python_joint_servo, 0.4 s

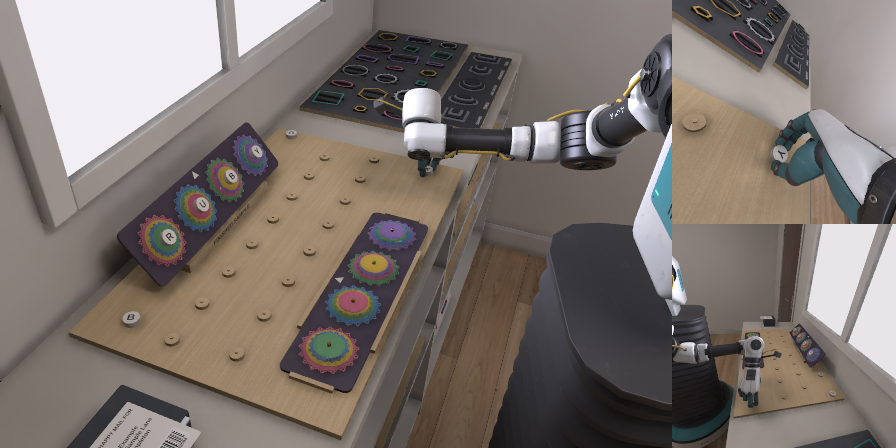R joints -1 46 89 11 -102 111, 306 -605 27, -1 -2 -100, -42 -91 2, 21, tips 15 26 124, 24 62 125, 7 63 124, -10 40 63, -21 39 57. Torso joints 382. Base. Camera 378 585 756, 9 -79 -61, -99 -13 2
arm.servo_j([-0.022, 0.809, 1.549, 0.193, -1.779, 1.942])
arm.gripper.move(0.021)
arm.move_thumb(0.015, 0.026, 0.124)
arm.move_index(0.024, 0.062, 0.125)
arm.move_middle(0.007, 0.063, 0.124)
arm.move_ring(-0.010, 0.040, 0.063)
arm.move_little(-0.021, 0.039, 0.057)
torso.move(0.382)
base.move(0.000, 0.000, 0.000)

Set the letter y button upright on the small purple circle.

arm.servo_j([-0.028, 0.822, 1.567, 0.204, -1.797, 1.948])
arm.gripper.move(0.006)
arm.move_thumb(0.017, 0.042, 0.121)
arm.move_index(0.023, 0.056, 0.123)
arm.move_middle(0.006, 0.057, 0.123)
arm.move_ring(-0.009, 0.040, 0.059)
arm.move_little(-0.020, 0.039, 0.054)
